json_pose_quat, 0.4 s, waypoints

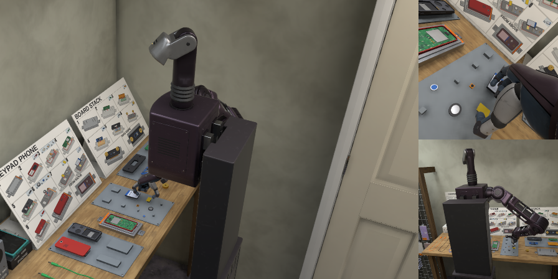R 261 -232 885, -4 10 -99, 99 14 -3, 35, tips 12 7 94, 13 72 96, 5 36 63, -9 34 55, -18 33 50. Base. Camera -373 1086 2077, 25 -81 -53, -93 -34 9
{"arm": {"position": [0.261, -0.232, 0.885], "rotation": [0.049, -0.655, -0.754, -0.024], "gripper": 0.035, "thumb": [0.012, 0.007, 0.094], "index": [0.013, 0.072, 0.096], "middle": [0.005, 0.036, 0.063], "ring": [-0.009, 0.034, 0.055], "little": [-0.018, 0.033, 0.050]}, "base": [0.000, 0.000, 0.000]}

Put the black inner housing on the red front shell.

{"arm": {"position": [0.299, -0.154, 0.894], "rotation": [0.069, -0.471, -0.879, -0.025], "gripper": 0.036, "thumb": [0.012, 0.006, 0.094], "index": [0.013, 0.073, 0.096], "middle": [0.005, 0.036, 0.062], "little": [-0.017, 0.033, 0.049]}}
